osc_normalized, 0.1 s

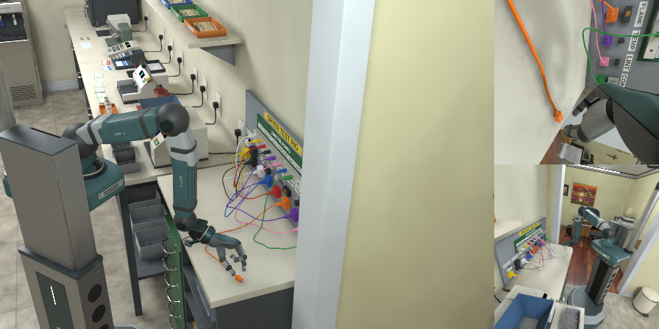R 173 -512 863, -38 -66 -65, 87 -50 0, 12, tips 15 28 125, 15 66 126, 6 43 74. Base. Camera -946 -1194 2007, 75 44 -50, 50 -86 0

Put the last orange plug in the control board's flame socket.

[0.005, 0.000, -0.006, 0.000, 0.000, 0.000, 0.76, 0.000, 0.000, 0.000, 0.000, 0.000, 0.000, 0.000, 0.000, 0.000, 0.000, 0.000, 0.000]
